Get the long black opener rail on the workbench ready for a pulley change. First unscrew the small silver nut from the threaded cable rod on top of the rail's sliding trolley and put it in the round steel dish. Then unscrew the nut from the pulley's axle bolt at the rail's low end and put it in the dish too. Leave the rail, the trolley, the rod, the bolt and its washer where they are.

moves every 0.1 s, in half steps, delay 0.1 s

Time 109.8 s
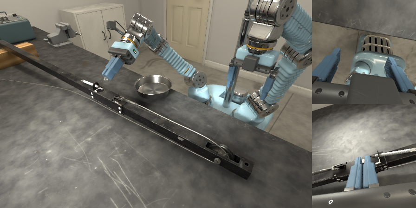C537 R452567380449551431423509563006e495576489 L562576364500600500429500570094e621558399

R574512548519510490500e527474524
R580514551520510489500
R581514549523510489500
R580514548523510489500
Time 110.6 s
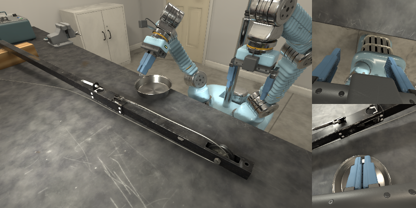C537 R480572397449571452433502574006e508566497 L562576364500600500429500570094e621558399

R517500512506502497500
hold
hold
hold
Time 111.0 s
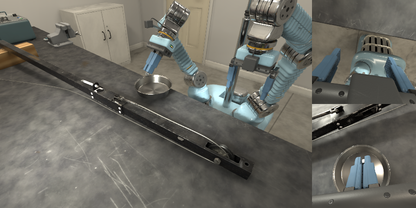C537 R484573399450574456434500575006e508565496 L562576364500600500429500570094e621558399

R501520501
R501540501
R501554501
R501556501
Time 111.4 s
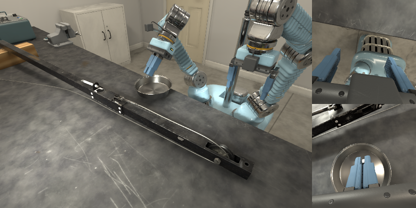C537 R484579399449574456434500575006e508565499 L562576364500600500429500570094e621558399

R501546501
R501530501
R501516501
R501508501
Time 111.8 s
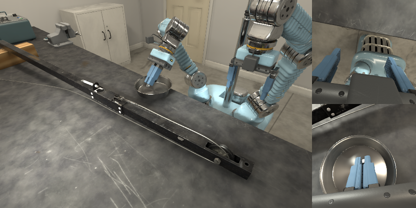C537 R484587399449574456434500575006e508565502 L562576364500600500429500570094e621558399

R501502501
hold
hold
hold
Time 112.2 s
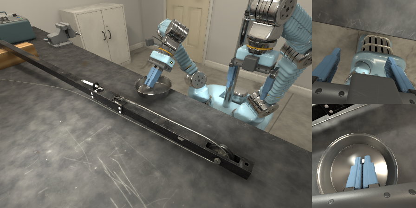C537 R484588399450574456434500575006e508565502 L562576364500600500429500570094e621558399

R501496501500500500518 L500498497494510503460
L497498494487522507460
R501494501 L495496489476542512460
R501488501 L492494486467556515460
R500464503 L489494480457570514461
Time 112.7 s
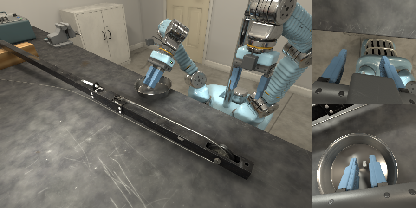C537 R484588399450574456434500575024e508565502 L561576362496600492440503580063e625557400

R497438506e496502482 L486494477450578512500
R493424507 L486492474445578506500
R490424510 L486490472442576501500
R483442514 L482490467436572495500
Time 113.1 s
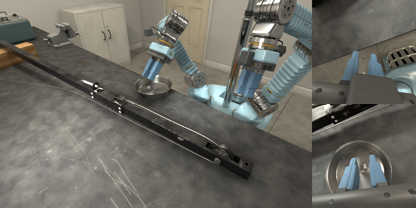C537 R483578400450575456434500575024e508565499 L559575358478592468484529594024e637556405

R473464521 L479488464435568491500
R459480532 L479488464428566486500
R447482540 L482488464424564482500
R437482550e494504531 L485490467420560475500
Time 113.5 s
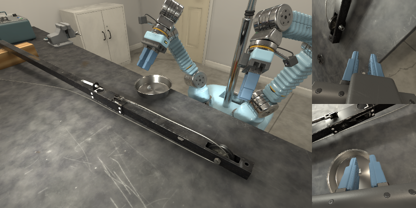C537 R478570404450575456434500575024e509565499 L555574351463575445528566570024e647557409

R429484556 L485494470420554469500
R423488558 L486504474421548462500
R421488560 L488512476426542458500
R424488557 L489518477430538454500
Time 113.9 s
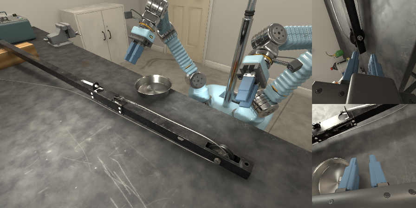C537 R462568415450575456434500575024e507566508 L551574344450546427564577505024e656559412

R426490556 L489522477433534451500
R436492549e480514514 L489522477438530448500
R446494542e481514510 L488524476441526448500
R460496531e486510505 L485524473450520454500
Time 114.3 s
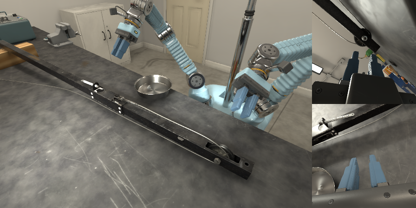C537 R449566424450574456434500575024e505568510 L549578340446532422580548464024e656559412

R476496521e491506503 L483522471460516461500
R489496511 L481522469472510468500
R497496506 L479522467482508476500
L482518473487506484500
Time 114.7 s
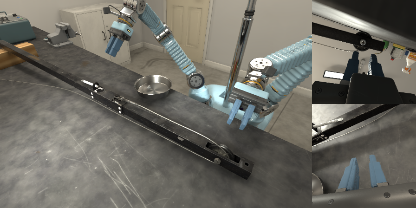C537 R443566429450575456434500575024e503569511 L545583334445525421583511445024e651558410

L489510480492504489500
L496504493
L500500497499500499500
hold
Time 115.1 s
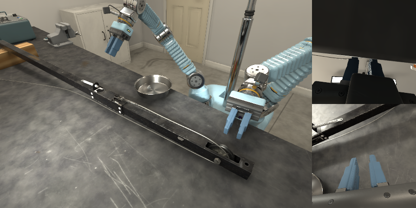C537 R443566429450574456434500575024e503569511 L542586329445525421582500443024e647557408

hold
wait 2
L501494501
L503494503
L503494503
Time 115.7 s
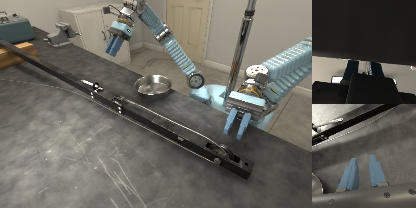C537 R443566429450574456434500575024e503569511 L542586329445525420582500443024e647557408

R501496501
hold
hold
L485492481
L467486463
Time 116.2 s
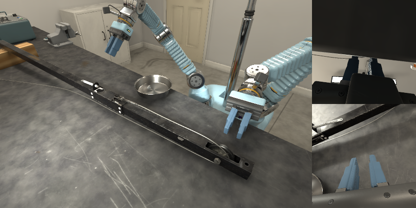C537 R443566429450574456434500575024e503569511 L542586330445525421582500443024e647557408

L461480454
L471476461
L482478473
L488484481
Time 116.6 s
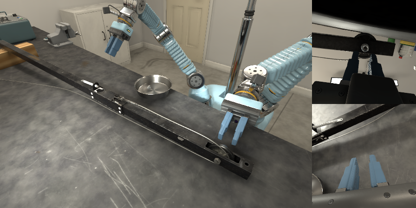C537 R443566429450574456434500575024e503569511 L535583321445525421582500443024e640557404

L494490491
hold
hold
L499496499
L496496499
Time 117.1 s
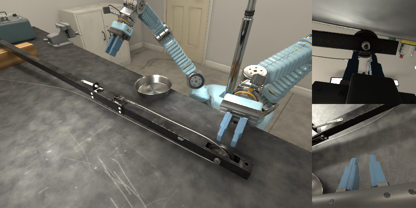C537 R443566429450574456434500575024e503569511 L534581319445525420582500443024e637557402

L491500503
L490504507499500501500
L494520506
L503530500
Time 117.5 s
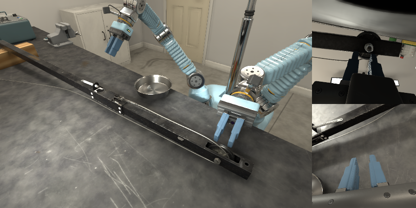C537 R443566429450574456434500575024e503569511 L532582320444524420582500443024e636557402

L510520496
L509500494
L509476497
L503466503
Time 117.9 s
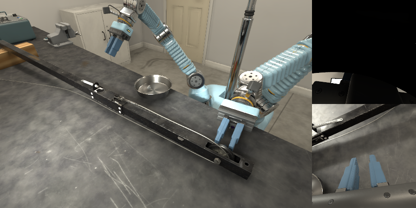C537 R443566429450574456434500575024e503569511 L533585319445524420582500443024e636557402

L496474507
L491494508
L496518504
L503530500
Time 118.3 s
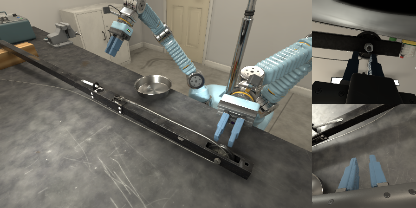C537 R443566429450574456434500575024e503569511 L532582320444524420582500443024e636557402

L510520493
L509504494
L509492497
L506492500
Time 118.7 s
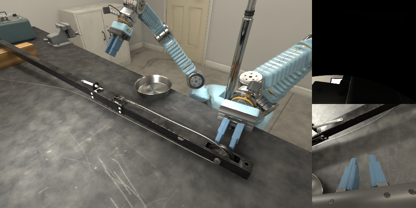C537 R443566429450574456434500575024e503569511 L533586319444524420582500443024e636557402

hold
hold
hold
L501482501
L497470503
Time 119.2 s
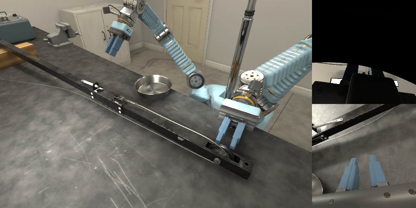C537 R443566429450574456434500575024e503569511 L533585319444524420582500443024e636557402

L493474507
L490494510
L496518504
L504532499
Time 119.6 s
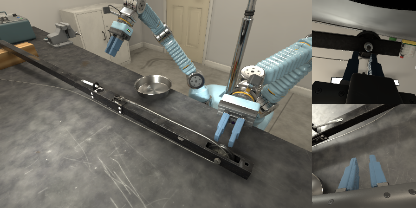C537 R443566429450574456434500575024e503569511 L532582320444524420582500443024e636557402

L511520495
L509502494
L507476499
L501466501
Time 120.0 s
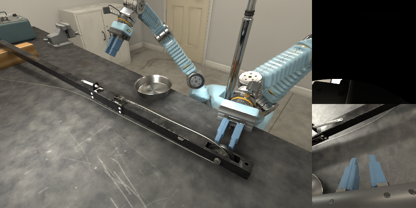C537 R443566429450575456434500575024e503569511 L533586319444524420582500443024e636557402

L494474506
L491494508
L496518504
L503530500
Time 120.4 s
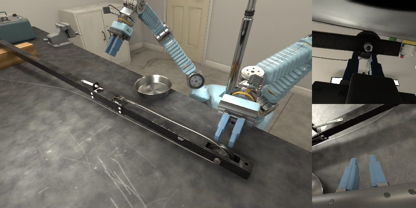C537 R443566429450574456434500575024e503569511 L532582320444524420582500443024e636557402

L511520495
L509502494
L509476497
L501466501
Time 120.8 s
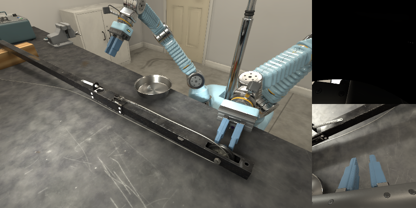C537 R443566429450575456434500575024e503569511 L533586319445524420582500443024e636557402

L494474508
L491494508
L496518504
L504530499
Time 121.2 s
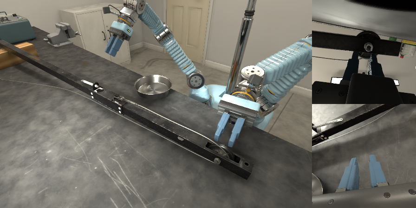C537 R443566429450574456434500575024e503569511 L532582320444524420582500443024e636557402

L510520496
L509500494
L507476496
L501466501
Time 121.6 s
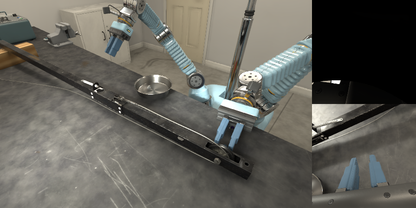C537 R443566429450574456434500575024e503569511 L533586319444524420582500443024e636557402

L494474508
L491494508
L496518504
L503532500
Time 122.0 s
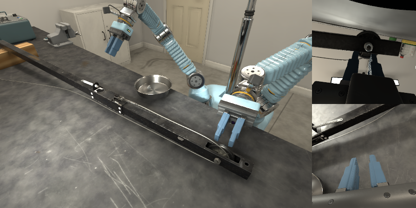C537 R443566429450574456434500575024e503569511 L532582320444524420582500443024e636557402

L510520496
L509500494
L509476497
L503466503
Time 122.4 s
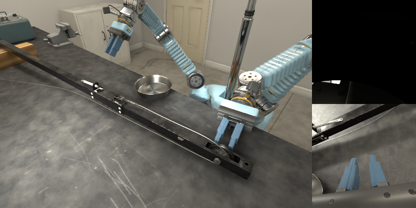C537 R443566429450574456434500575024e503569511 L533586319444524420582500443024e636557402

L496474507
L491494508
L496518504
L503532500
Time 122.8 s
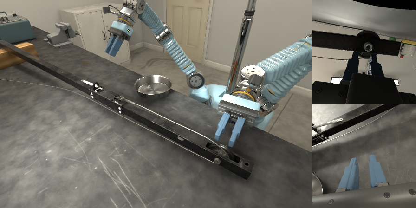C537 R443566429450574456434500575024e503569511 L532582320444524420582500443024e636557402

L510520493
L509502494
L509476497
L503466503
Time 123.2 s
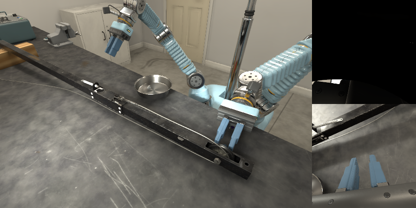C537 R443566429450574456434500575024e503569511 L533585319445524420582500443024e637557402

L494474506
L491494508
L496518504
L503530500
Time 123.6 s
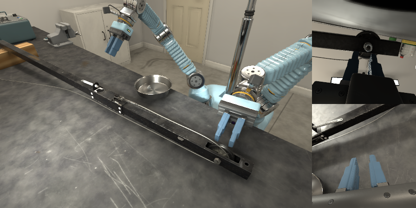C537 R443566429450574456434500575024e503569511 L532582320444524420582500443024e636557402

L509520494
L509504494
L510490496
hold
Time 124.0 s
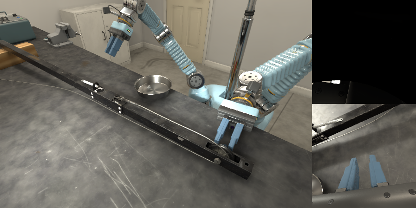C537 R443566429450574456434500575024e503569511 L533586319444524420582500443024e636557402

L503496500
hold
hold
L500482503
L497470506
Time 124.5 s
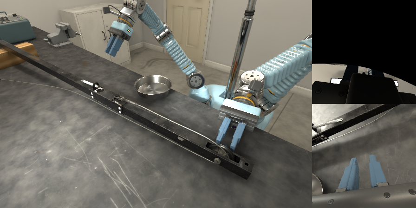C537 R443566429450574456434500575024e503569511 L534585319444524420582500443024e637557402

L493474507
L491494508
L496518504
L503530500
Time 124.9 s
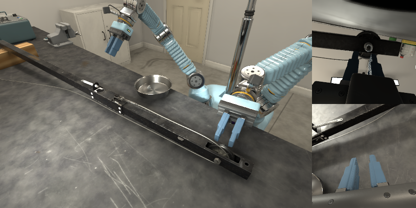C537 R443566429450574456434500575024e503569511 L532582320444524420582500443024e636557402

L510520496
L509502494501500499500
L507476496
L503466500
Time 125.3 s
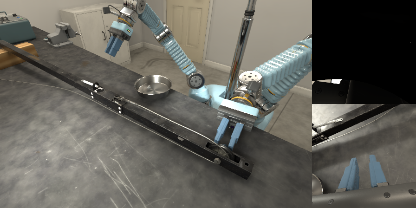C537 R443566429450574456434500575024e503569511 L533586319445524420582500443024e636557402

L496476507
L491494508
L494518506
L503530500
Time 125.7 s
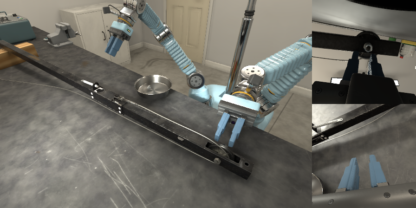C537 R443566429450574456434500575024e503569511 L532582320445525420582500443024e636557402

L510520496
L509502494
L509476497
L503466500
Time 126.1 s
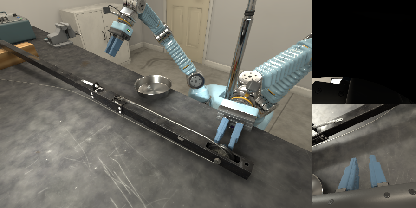C537 R443566429450574456434500575024e503569511 L533585319445524420582500443024e636557402

L494474506
L491494508
L496518507
L503530500
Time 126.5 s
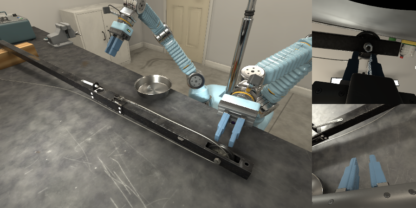C537 R443566429450574456434500575024e503569511 L532582320445525420582500443024e636557402

L509520494
L509502494
L509476497
L503466503
